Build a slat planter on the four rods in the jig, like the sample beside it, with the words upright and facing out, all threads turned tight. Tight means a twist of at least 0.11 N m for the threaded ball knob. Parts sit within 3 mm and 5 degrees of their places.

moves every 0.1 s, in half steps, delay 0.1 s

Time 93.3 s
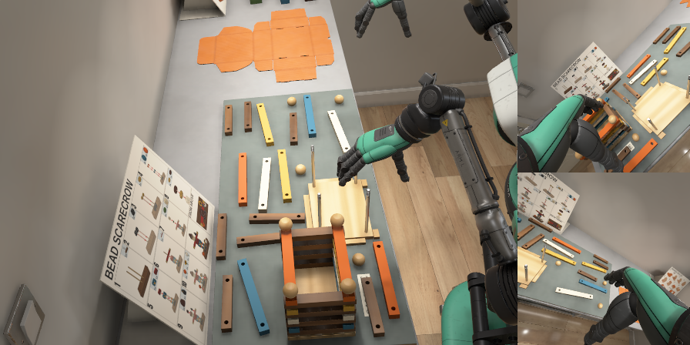C542 R560670567500600499402500520096t515488623i521606624m504606625r487607622l472604602e634680600 L537686454501600501598499481096t515512623i521394624m504394625r487393622l472396602e585682380

hold
R502492500 L502492500
R506478498500500502500e488494500 L506478500500500502500e484500508
R508460498e484482500 L508460498e478494512
R508446498e484468496 L506446498e480482514
R506444498e486460492 L504442498e484474518
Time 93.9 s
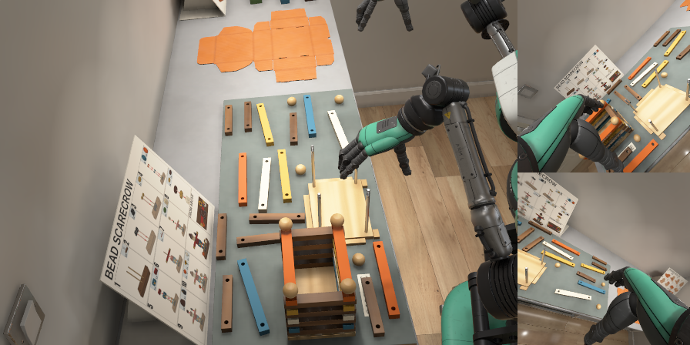C542 R561664567499600499402499520096t515488623i521606624m504606625r487607622l472604602e632678599 L538680454500600501598500481096t515512623i521394624m504394625r487393622l472396602e582681381

R502448498e490460492 L502448500500500500500e490470516
R498454500500500500500e498460494 L498456502e496470510
R498458502e500460494 L498458502e498470510
R498462500e502462496 L498460500e500472508
R498460500e500460494 L500460500e500470510
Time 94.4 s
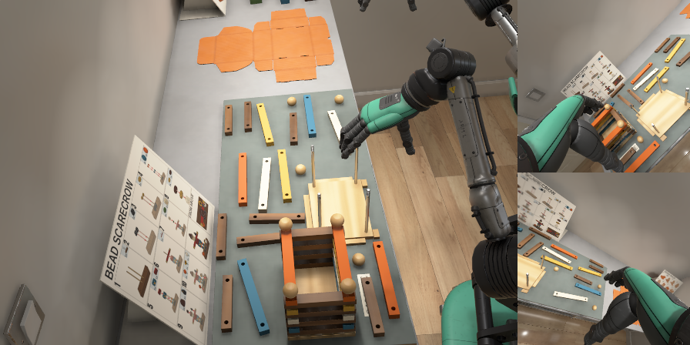C542 R562651567499600499402499520096t515488623i521606624m504606625r487607622l472604602e631667598 L539667454500600501598500481096t515512623i521394624m504394625r487393622l472396602e580673385

R498460500e500460494 L498462500e498472510
R496462500e498462494 L498462500e496476514
R496468500e500464496 L496466500500500498500e496480514
R494480502500500498500e500476498 L496480502e494490514
R496496502e496492498 L494496502e494506514
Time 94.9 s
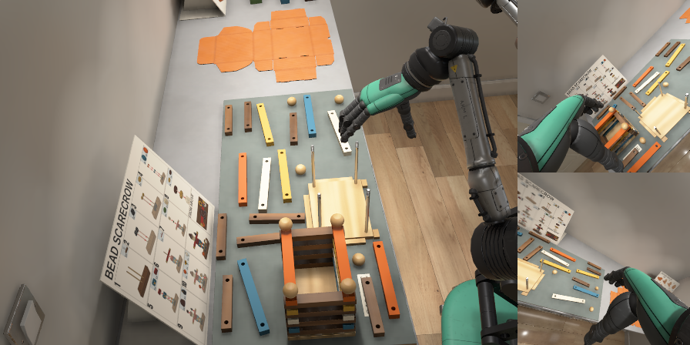C542 R561642567499600499402499520096t515488623i521606624m504606625r487607622l472604602e631658596 L538658454501600501598500481096t515512623i521394624m504394625r487393622l472396602e579667388

Le494510506
hold
hold
hold
B501500501
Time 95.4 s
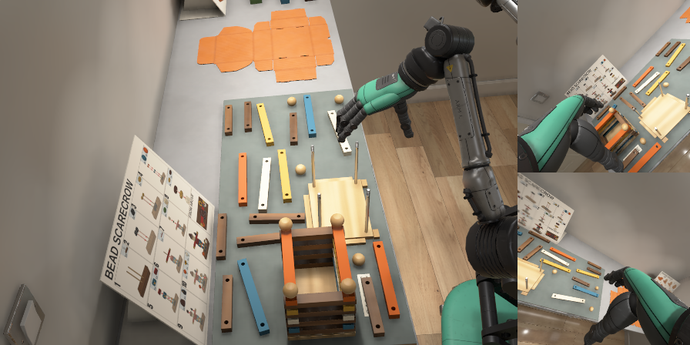C542 R560642567500600499402500520096t515488623i521606624m504606625r487607622l472604602e630657596 L537658454501600500598499481096t515512623i521394624m504394625r487393622l472396602e578667389

B505497505
R498498500 B512493511
B520489518
B527485524
B533482529
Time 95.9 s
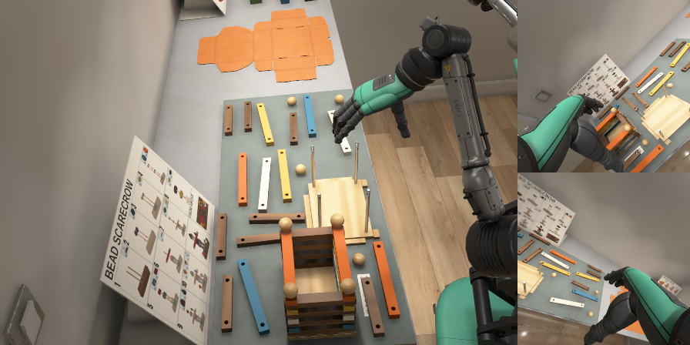C542 R553642567499600500401500516096t515488623i521606624m504606625r487607622l472604602e623657598 L534658453500600501599500484096t515512623i521394624m504394625r487393622l472396602e577667390

B536480533
B538480535
B538480535
B537481533
B533483530
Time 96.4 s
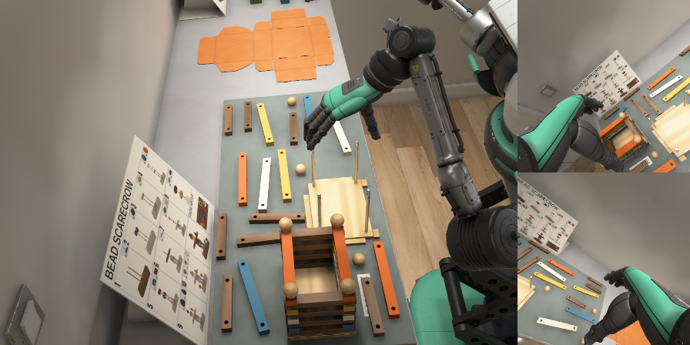C542 R526642567500600499400500504096t515488623i521606624m504606625r487607622l472604602e593657605 L521658452501600500600499496096t515512623i521394624m504394625r487393622l472396602e572667394

B528485526
B521488520
B514492513
hold
hold
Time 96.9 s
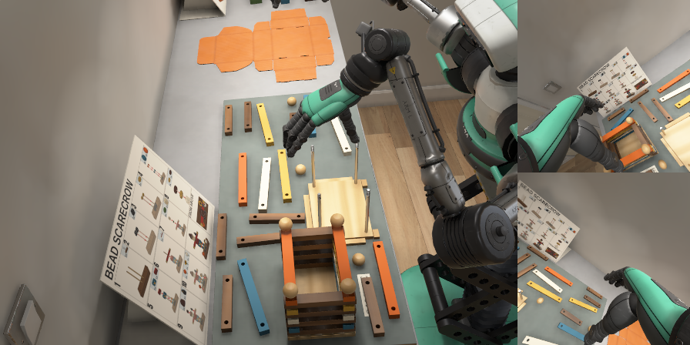C542 R509642565500600499400500497096t515488623i521606624m504606625r487607622l472604602e571657608 L512658450501600500600499503096t515512623i521394624m504394625r487393622l472396602e567667396

hold
hold
hold
hold
hold
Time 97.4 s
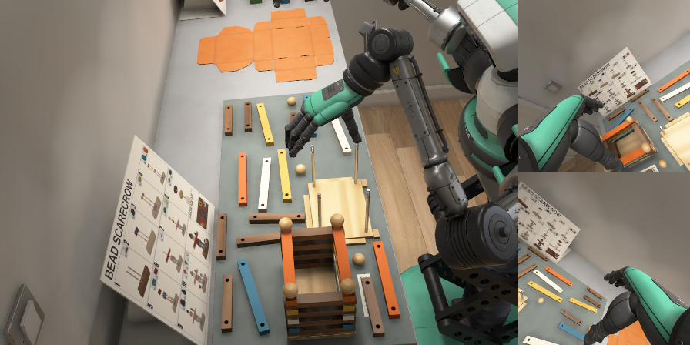C542 R510642565500600499400500497096t515488623i521606624m504606625r487607622l472604602e571657608 L513658449501600501600499503096t515512623i521394624m504394625r487393622l472396602e567667395

hold
hold
hold
Li501500500r500508501l500501501
Li502500500m501500500r500538496l502520507
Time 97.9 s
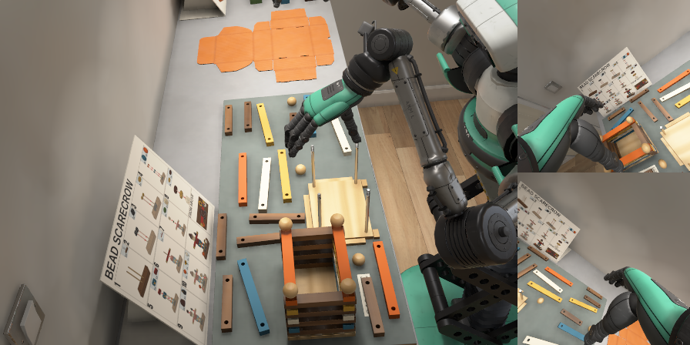C542 R510642565500600499400500497096t515488623i521606624m504606625r487607622l472604602e571657608 L513658449501600501600499503096t515512623i521394624m504394625r488395622l472396602e567667395

R500500500 L500500500i502500500m502500500r502563471l505552498
Lr502554450l507562471
Lr502527451l505541452
Lr501505473
Ll500500485
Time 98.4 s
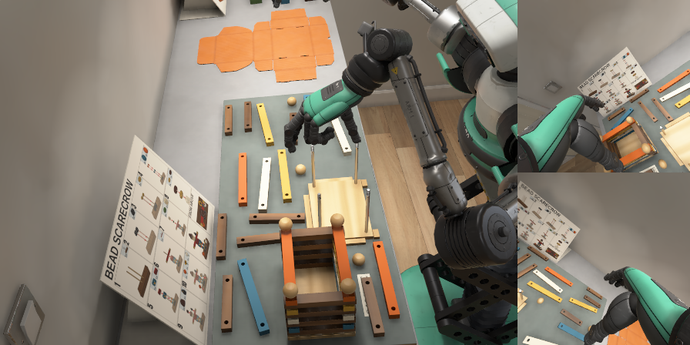C542 R510642565500600499400500497096t515488623i521606624m504606625r487607622l472604602e571657608 L513658449501600501600499503096t515512623i523394624m506394625r490460571l479462570e567667395

Lr500499497l501500498
Lr500500498l501500498
Ri501500500r500492501l500499501 Lr500500499
Ri502500500m501500500r500462496l502480507 Ll500500498
Rm502500500r502437471l505448498 Ll500500499
Ri502500500m502500500r502446450l507438471 Ll500500499
Rr502473451l505459452
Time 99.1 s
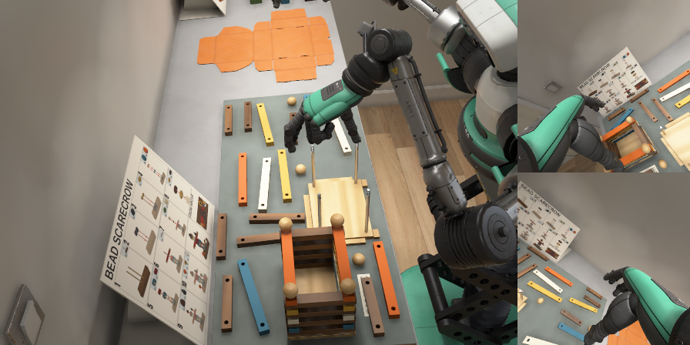C542 R510642565500600499400500497096t515488623i523605624m505606625r488553606l475566607e571657608 L513658449501600501600499503096t515512623i523394624m506394625r490460566l479461560e567667395

Rr501495473l502486464
Rl500501485
Rr500501497l501500497
R498506502490508500500t500505501i500492501m500494500r500501498l501500496
R492518506474520500500t500511501i500486501m500489500e522510522
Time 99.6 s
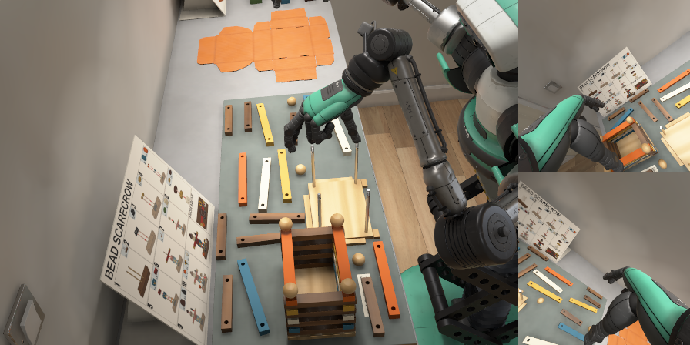C542 R510642565500600499400500497096t515488623i524605624m506606625r490540567l479539563e571657608 L513658449501600501600499503096t515512623i523394624m506394625r490460566l479461560e567667395

R486534510460538496500t500511501i500486500m500488500e528520530
R484546514452554490500t500512500i500489500m500488500
R486558514448568482500t500512500i500488500m500488500
R486566512446580476500t500513500i500487500m500488500
R488572512446588470500t500513500i500494500m500488500
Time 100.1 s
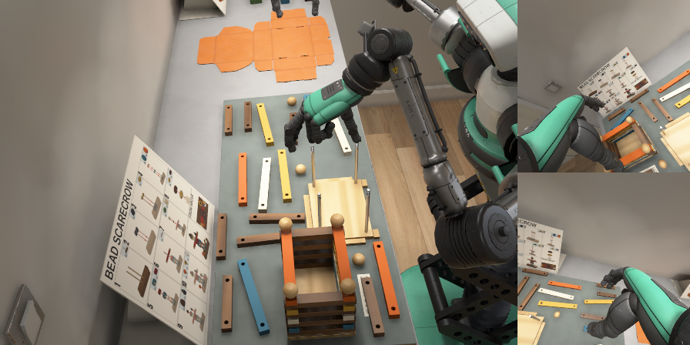C542 R507651566500594466406511532068t515504624i524586625m506589625r490540566l479539560e576662614 L513658449500600501600499503096t515512623i523394624m506394625r490460566l479461560e567667395

R490576510446592466500t500504500i500495500m500495500
R494578510448594464500t500503500m500495500
R496578506452594460500t500503500
R498578506456596456500t500508499i499497499m500495499r500500499l500500499e506516508
R500578502458596454500t500501500i499500500m500499500r500499500
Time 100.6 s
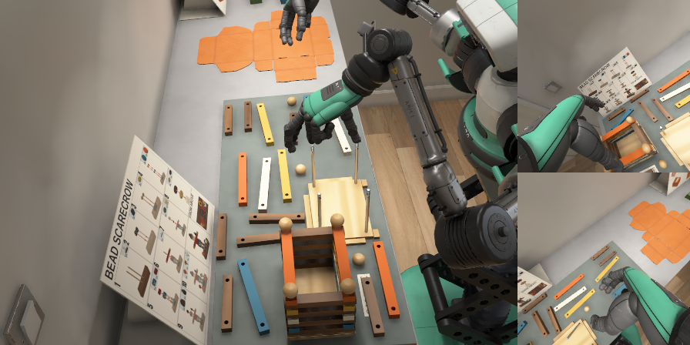C542 R503670567483572433462558572047t515515624i524576625m506578625r490540566l479539560e579670618 L513658449501600501600499503096t515512623i523394624m506394625r490460566l479461560e567667395

R500574502458596452500t500505500i500498500m500497500r500499500
R502572500456594450500t500498500i501501500m500501500r500500501
R502568500454592448500t500499500
R502564498452590448500
R498558498448588450500
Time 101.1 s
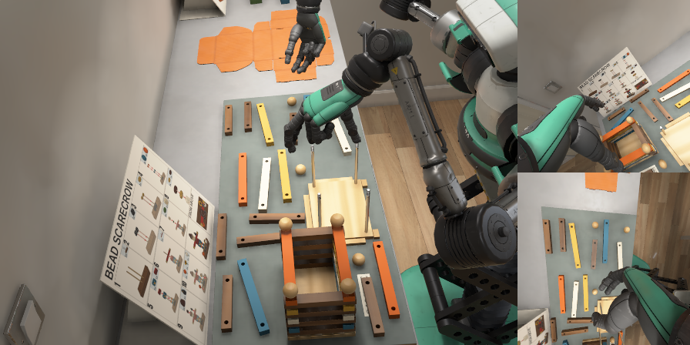C542 R502688567454560434546579540042t515518624i524575625m506576625r490540566l479539559e581675620 L513658449501600501600499503096t515512623i523394624m506394625r490460566l479461560e567667395

R496554496444586452500
R494550496438584454500
R492546496434582456500
R488540496430580458500
R486536498428578462500
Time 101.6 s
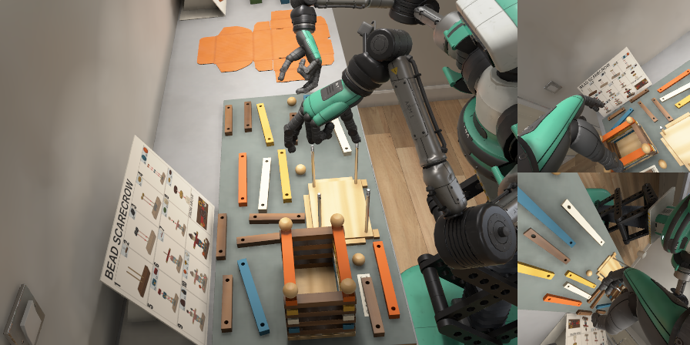C542 R500702566434554449575549455043t515518624i524576625m506576625r490540566l479539559e589682624 L513658449501600501600499503096t515512623i523394624m506394625r490460566l479461560e567667395

R482532498426578466500
R480528498426580468500
R478524498426582470500
R480522500428584470500
R482524504434586466500
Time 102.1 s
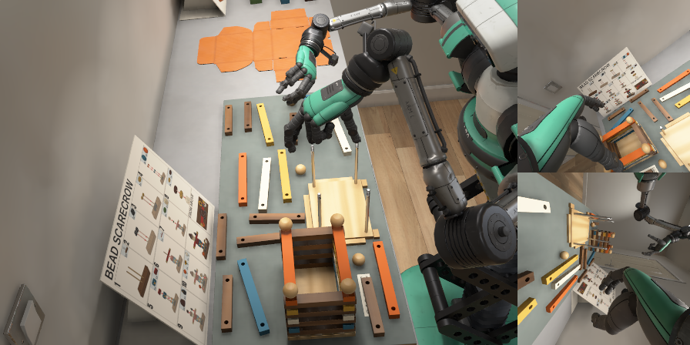C542 R494710566419551470520475405043t515518624i524576625m506576625r490540566l479539559e606683629 L513658449501600501600499503096t515512623i523394624m506394625r490460566l479461560e567667395

R484524506440588460500
R488520508454576464500
R496514506470552472500
R500510506484532480500
R500508506488526482500
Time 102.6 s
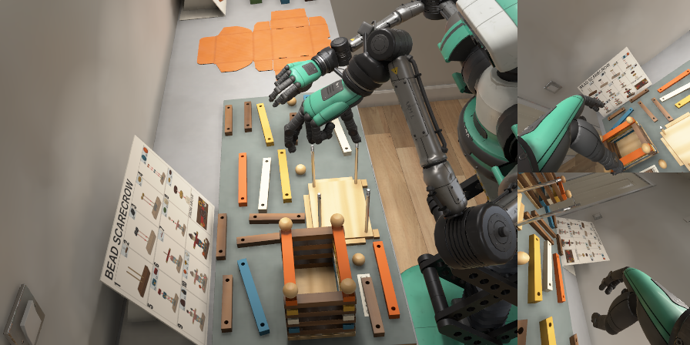C542 R491716569425566493457444430043t515518624i524576625m506576625r490540566l479539559e610681629 L513658449501600501600499503096t515512623i523394624m506394625r490460566l479461560e567667395

R500508504488524482500
R500508504488524482500
R502510506488526480500
R504520512482540464500
R510534520476554444500
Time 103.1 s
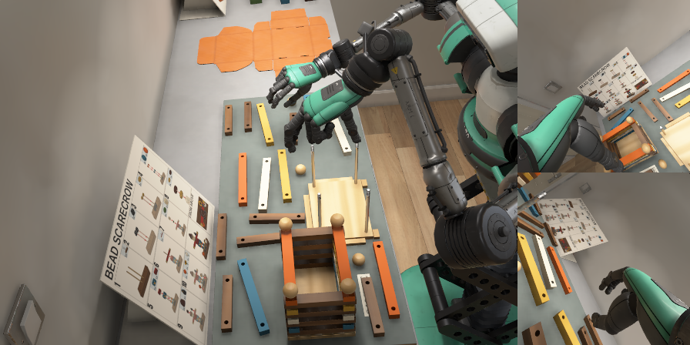C542 R492719571437578501434446448043t515518624i524576625m506576625r490540566l479539559e608682629 L513658449501600501600499503096t515512623i523394624m506394625r490460566l479461560e567667395

R518544524476558432500
R522544524480554432500
R522540522484544440500
R520534518488532450500
R514536512494518468500
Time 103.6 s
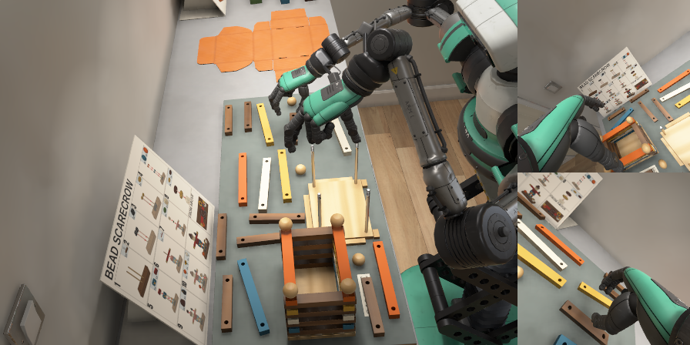C542 R498730576486599502401486494043t515518624i524576625m506576625r490540566l479539559e598686627 L513658449501600501600499503096t515512623i523394624m506394625r490460566l479461560e567667395

R506540504498508486500
R502540502
R500530500
R500516500
hold
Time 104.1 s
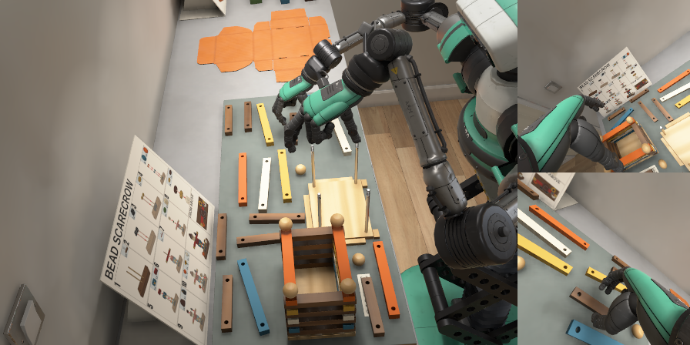C542 R500740578501600499400501502043t515518624i524576625m506576625r490540566l479539559e595689626 L513658449501600501600499503096t515512623i523394624m506394625r490460566l479461560e567667395

hold
hold
R498512498500500502500t500505500i500496500m500496500
R496526496498498502500
R496536496498498502500m500496500
R496532500t500504500i500496500m500496500
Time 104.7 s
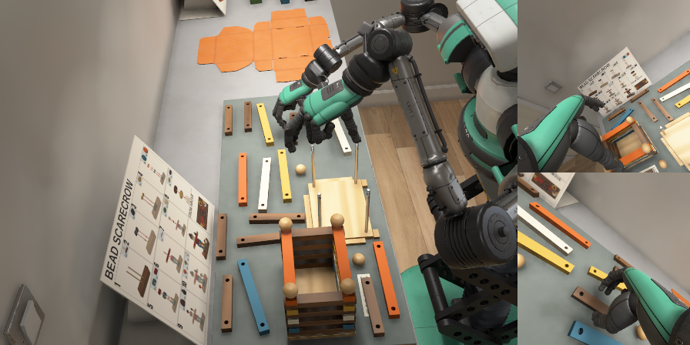C542 R499743577500600499400500502037t515521624i524573625m506573625r490540566l479539559e595690626 L513658449501600501600499503096t515512623i523394624m506394625r490460566l479461560e567667395

R498526500m500496500
R500518500t500503500i500496500m500496500
R500510500t500504500i500496500m500496500
Rm500496500
Rt500504500i500496500m500496500
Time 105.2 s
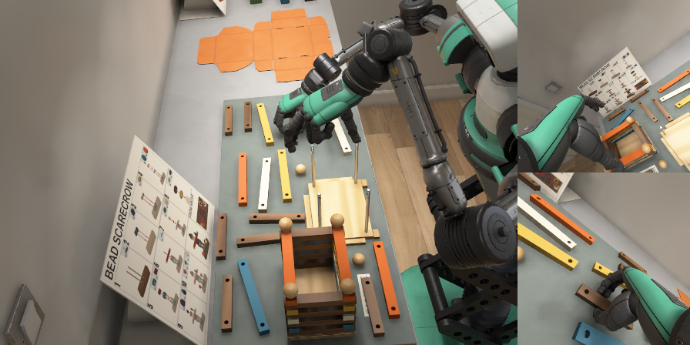C542 R499749577499600498400499501027t515525624i524568625m506568625r490540566l479539559e594691625 L513658449501600501600499503096t515512623i523394624m506394625r490460566l479461560e567667395

Rt500504500i500496500m500496500
Rt500504500m500496500
Rt500499500m500496500
Rt500505499i499499500m500499500
Rt501515495i499494498m500495497r500500497l500501498
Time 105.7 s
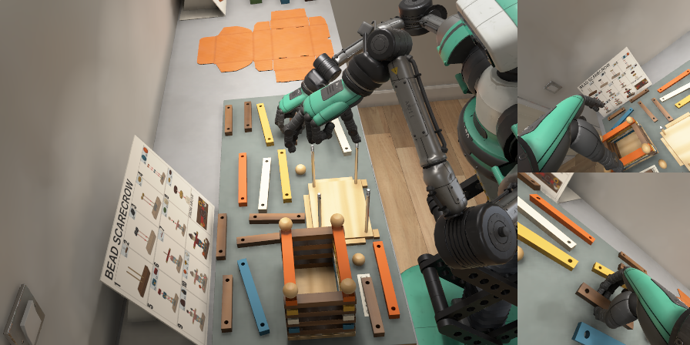C542 R499749577499600498400499501020t515528625i524564625m506563625r490540566l479539559e594691625 L513658449501600501600499503096t515512623i523394624m506394625r490460566l479461560e567667395

Rt502520494i498493498m500493497l502497499
Ri499492497m500492496l502497499
hold
Rt501516495l501499502
Rl501499502
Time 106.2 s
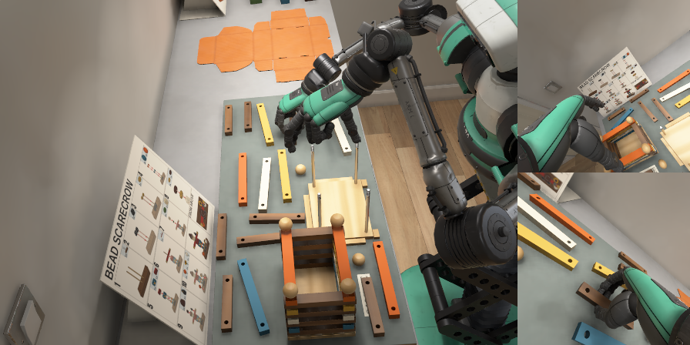C542 R499749577499600498400499501017t516531624i524563625m506563625r490540564l480536558e594691625 L513658449501600501600499503096t515512623i523394624m506394625r490460566l479461560e567667395

hold
hold
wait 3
R504472488500496500500
R508444472500488500500
R516426446500474500500
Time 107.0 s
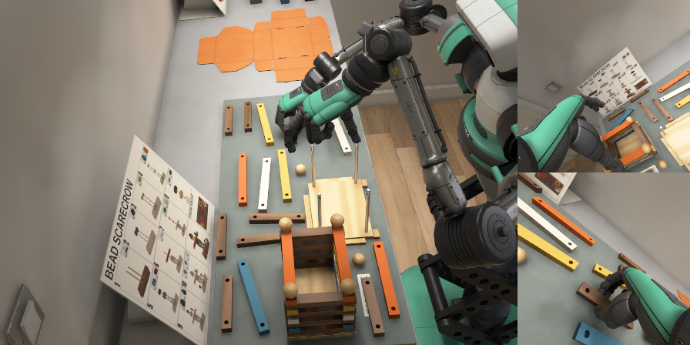C542 R499746576499600498400499499017t515531624i524563625m506563625r490540564l480535560e594691625 L513658449501600501600499503096t515512623i523394624m506394625r490460566l479461560e567667395

R524426422500464500500
R528426406500458500500
R528426404500456500500
R528428406500456500500
R528428406500456500500
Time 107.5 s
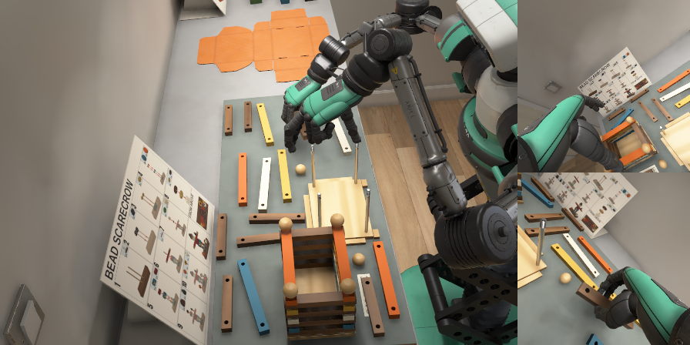C542 R505727555499600499406499467017t515531624i524563625m506563625r490540564l480535560e590690624 L513658449501600501600499503096t515512623i523394624m506394625r490460566l479461560e567667395

R528428404500456500500
R528428404500456498500
R528430404500456498500
R528434402498456500500
R532446396498454500500
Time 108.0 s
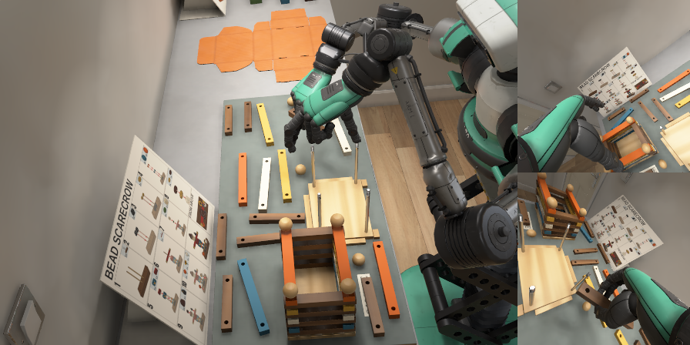C542 R513709531500600499425499433017t515531624i524563625m506563625r490540564l480535560e575690616 L513658449501600500600499503096t515512623i523394624m506394625r490460566l479461560e567667395

R534462390498450500500
R534482386500448500500e432498430
R534496384500448500500e436500424
R534506384500448500500e442504420
R534510384498446500500
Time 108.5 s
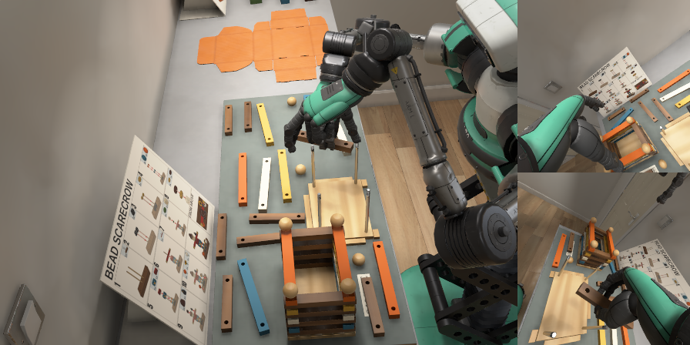C542 R522703499500600499466499406017t515531624i524563625m506563625r490540564l480535560e555690595 L513658449501600500600499503096t515512623i523394624m506394625r490460566l479461560e567667396

R534510384498446500500
R534512388498450500500
R526518412498462500500
R516524444500474500500
R508516476
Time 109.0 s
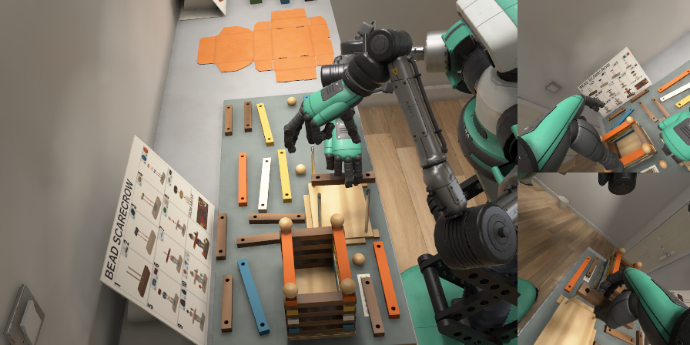C542 R529707476501600499502499400017t515531624i524563625m506563625r490540564l480535560e546692576 L513658449501600501600499503096t515512623i523394624m506394625r490460566l479461560e567667396

R504506494
hold
R500500502498500500500
hold
hold
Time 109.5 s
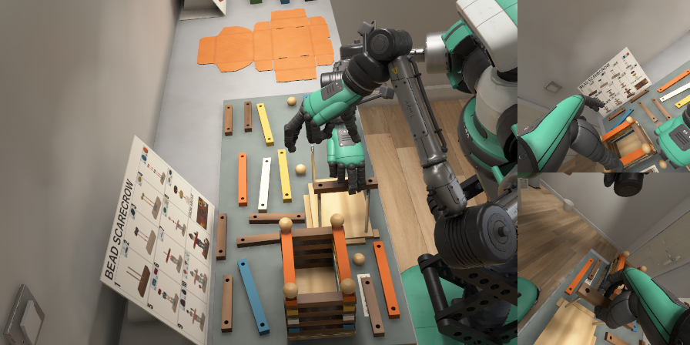C542 R530708474501600499505499400017t515531624i524563625m506563625r490540564l480535560e546693573 L513658449501600501600499503096t515512623i523394624m506394625r490460566l479461560e567667395

hold
R498502498502500500500
R496506498506500500500
R496510496508502500500
R498510498
R500512498
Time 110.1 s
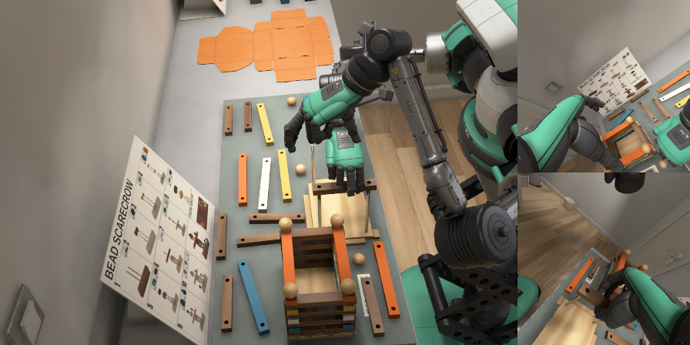C542 R529710474501600502505502400017t515531624i524563625m506563625r490540564l480535560e545693572 L513658449501600501600499503096t515512623i523394624m506394625r490460566l479461560e567667395

R500512500
R500512500
R500512500
R502512500
R502510500
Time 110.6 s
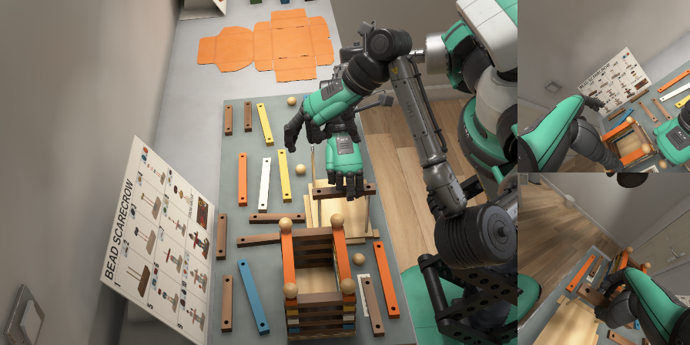C542 R529713474501600503504502400017t515531624i524563625m506563625r490540564l480535560e546694572 L513658449501600501600499503096t515512623i523394624m506394625r490460566l479461560e567667395

R500510500
R498508500
R498506500
R500504498
R500504498
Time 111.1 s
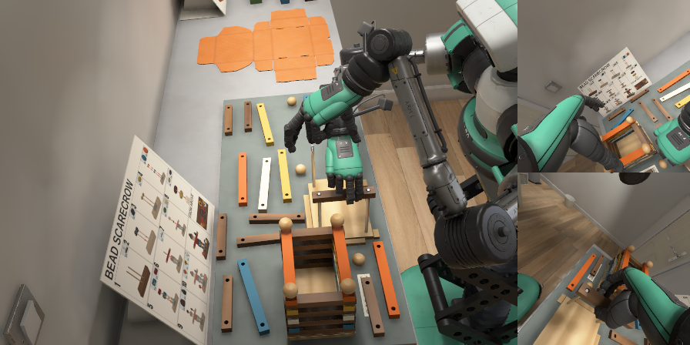C542 R529715474501600502504502400017t515531624i524563625m506562625r490540564l480535560e546695572 L513658449501600501600499503096t515512623i523394624m506394625r490460566l479461560e567667395

hold
hold
hold
R502506502496500500500
R504516504494500500500
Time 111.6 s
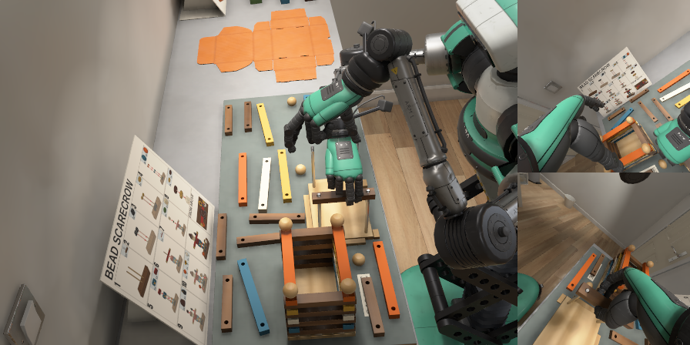C542 R529716473501600502504502400017t515531624i524563625m506562625r490540564l480535560e546696572 L513658449501600501600499503096t515512623i523394624m506394625r490460566l479461560e567667395

R502530504494500500500
R500540502
R500554500e508520512
R500564500
R500568500
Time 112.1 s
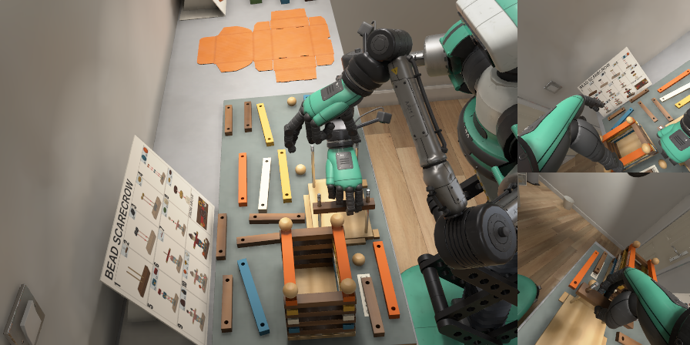C542 R529726474501600499504499400017t515531624i524563625m506563625r490540564l480535560e548700575 L513658449501600501600499503096t515512623i523394624m506394625r490460566l479461560e567667395

R500568502
R500568502
R502566500
R502552500
R500534500
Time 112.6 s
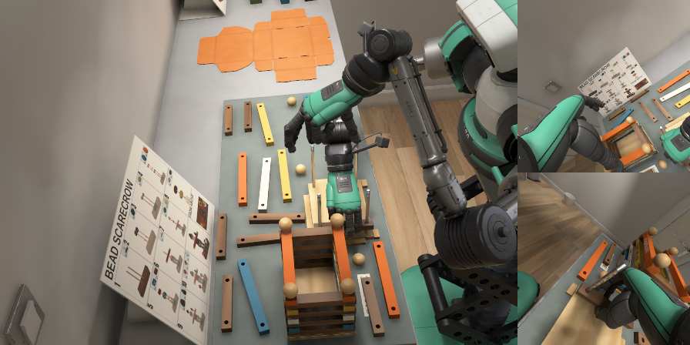C542 R529743474501600499504499400017t515531624i524563625m506563625r490540564l480535560e551708576 L513658449501600501600499503096t515512623i523394624m506394625r490460566l479461560e567667396

R500516500
hold
hold
Rt501508498i499496499m500496499 L480524494t500495501i501509501m500506500e512500488
R500494500t500499500i500499500m500499500 L460550490t500489501i501514501m500511500e524500476
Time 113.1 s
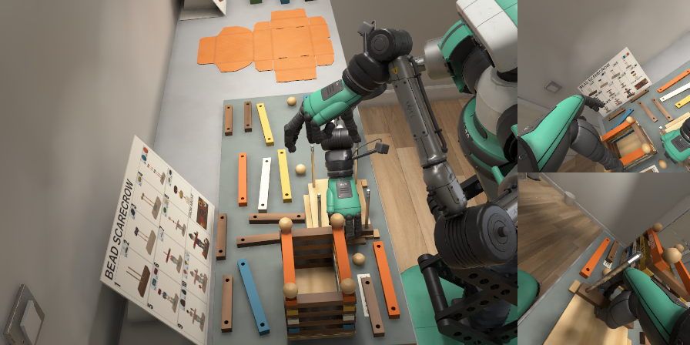C542 R529746474501600499504499400017t515531624i524563625m506563625r490540564l480535560e552710577 L513658449500600501600500503096t515512623i523395624m506394625r490460566l479461560e567667395

R500468500i500501500m500501500 L440576482t500489501i500514500m500512500e524510474
R500436502t500499500i500502500m500502500 L430588480t500488500i500511500m500512500
R498402510500504500500t500499500i500503500 L424594478t500488500i500512500m500512500
R496384522500508500500t500498500i500503500m500503500e486444514 L424594480502502502500t500487500i500513500m500512500
R496386542500516500500t500491500i500508500m500509500r500500501l500501500 L426594480t500487500i500512500m500512500
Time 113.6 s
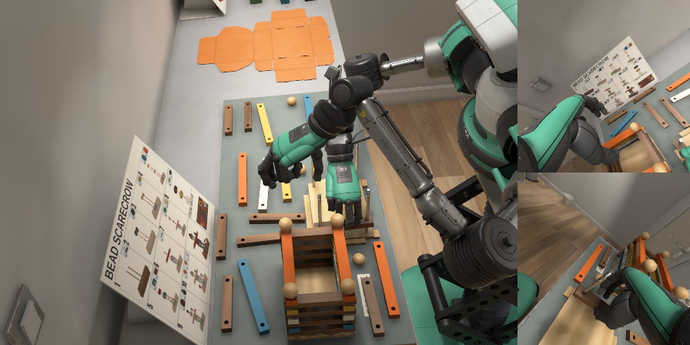C542 R528729476501600499502499400023t515528624i524566625m507565625r490540564l480535560e549703578 L494681444501600501600499503060t515492624i524419625m506415625r490460566l479461560e570674391

R494398562500522500500t500490500i500509500m500510500r500500502l499502499 L426594480t500489500i500505500m500512500
R490426588500532500500m500508500l499503500 L424594480t500492500i500504500m500505500
R486452610500540498500t500496500l499502499 L422596480t500498500m500505500
R484468620500544498500t500498500l500501500 L424598482t500497500
R484472622502544498500l500501500 L428600482t500495499i500503499m500505499r500499499l500500499
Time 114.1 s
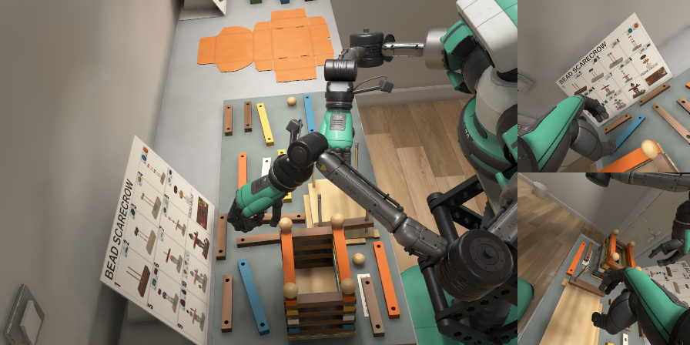C542 R526712495501600498477498403042t515518624i524575625m507576625r490540565l479538559e554696591 L477703439501600501600499502040t515481624i524427625m506426625r490460566l479461560e568682393

R484474622502546500500i500501500e570474590 L434602482t500499500i500501500m501500500r500499500l501500500
R484480622502546500500e578472584 L440604482
R484498622500544500500 L442608484t500501500
R484522620500544498500 L446604488502502502500i500499500
R484542618502542498500 L462592490
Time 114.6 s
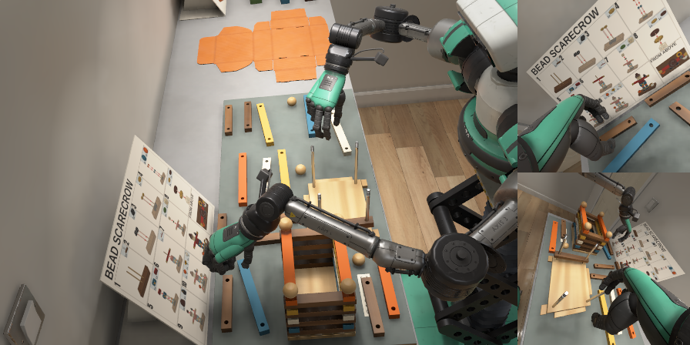C542 R522708526500600498441498419043t515518624i524576625m507576625r490540566l479539559e572690614 L461729434501600501600499502037t515479624i524428625m507427625r490459566l479461560e563691399

R484550614502542500500 L478568494
R486552612502542500500 L490536498
R488552612500542500500 L498512500
R488552614500542500500 L500500500
R486552614500542500500
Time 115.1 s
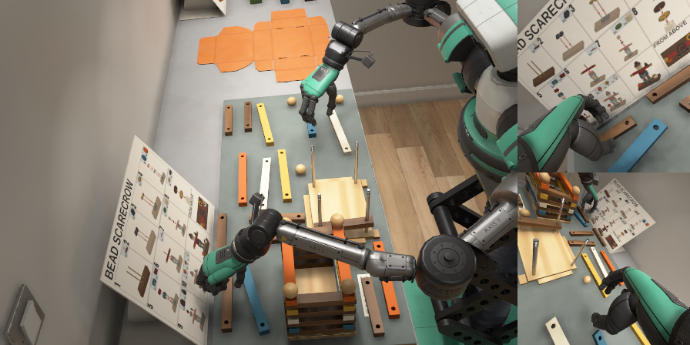C542 R518721556500600498415499447043t515518624i524576625m507576625r490540566l479539559e597686627 L457741433500600502600500501037t515479624i524427625m507427625r490459566l479461560e561696403

R484552614502542500500
R484554614502542500500
R486552612502542500500
R486550608500540500500
R488542590500534500500
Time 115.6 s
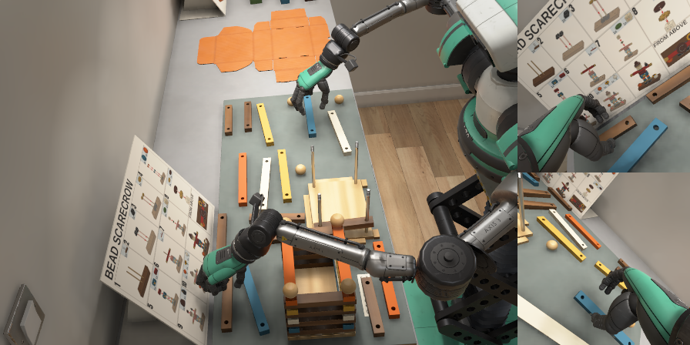C542 R514734585499600498402499481043t515518624i524576625m507576625r490540566l479539559e612678629 L457742433500600502600500501037t515479624i524427625m507427625r490459566l479461560e561696403

R492532568502524500500
R496516536502514500500
hold
hold
hold
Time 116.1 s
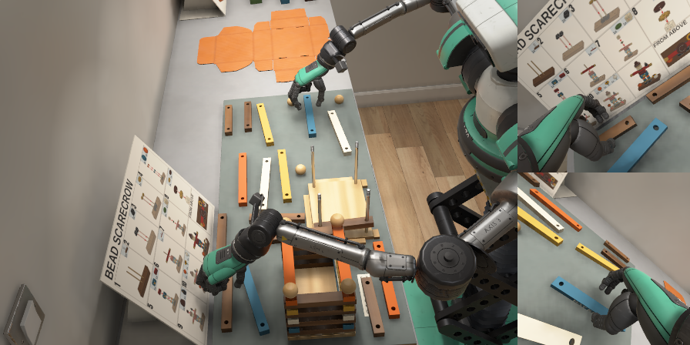C542 R512740596499600499400499497043t515518624i524576625m507576625r490540566l479539559e614676629 L457742433500600502600500502037t515479624i524427625m507427625r490459566l479461560e561696403

hold
L502514500
L504526500498500500500
L504530500
L500524500
L500520500
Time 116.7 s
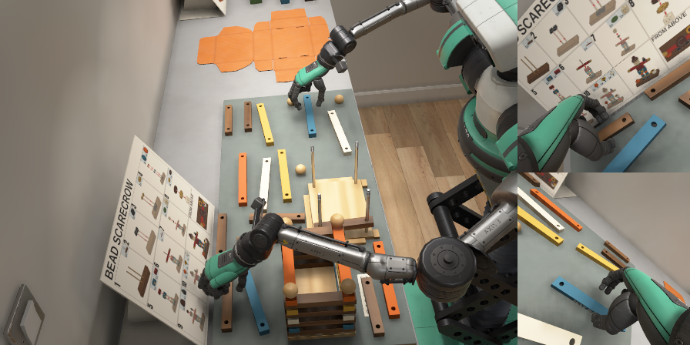C542 R512740596499600499400499497043t515518624i524576625m507576625r490540566l479539559e614676629 L458746433500600501600500502037t515479624i524427625m507427625r490459566l479461560e562698403

L500520500
L500516500
L500512500
L500506500
hold
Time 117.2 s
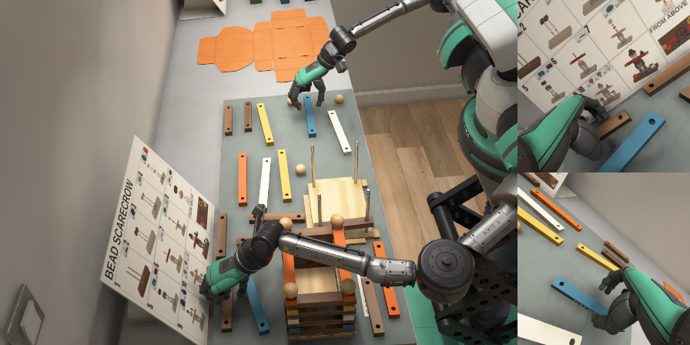C542 R512740596499600499400499497043t515518624i524576625m507576625r490540566l479539559e614676629 L458750433500600501600500501037t515479624i524427625m507427625r490459566l479461560e562700404

hold
hold
L496498500t500496500i500504500m500505500
L494498500
L494498500i500504500m500505500
Lt500497500i500504500m500505500
